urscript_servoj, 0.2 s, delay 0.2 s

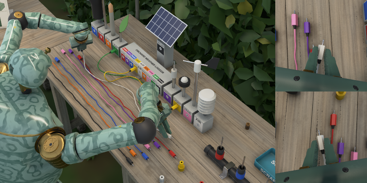R joints 123 35 -120 99 -132 109 -80, 564 -287 897, 13 -46 -88, -96 -26 0, 15. L joints 129 54 -127 97 -134 101 -94, 563 432 902, 13 45 -88, 96 -26 1, 15. Torso joints 219. Base. Camera -157 -1157 2279, 39 59 -71, 81 -58 -3
servoj([2.1532, 0.6181, -2.1025, 1.7197, -2.3045, 1.8973, -1.3947]) # right
rq_move(219) # right
servoj([2.2488, 0.9396, -2.2191, 1.6918, -2.3405, 1.7551, -1.6461]) # left
rq_move(219) # left
set_torso([0.219])
set_base([0.000, 0.000, 0.0000])

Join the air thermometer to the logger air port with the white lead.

servoj([2.2184, 0.7148, -2.1232, 1.8491, -2.3370, 1.7761, -1.5774]) # right
rq_move(254) # right
servoj([2.2811, 0.8872, -2.1759, 1.8508, -2.3354, 1.7128, -1.7169]) # left
rq_move(254) # left
set_base([0.000, 0.000, 0.0004])
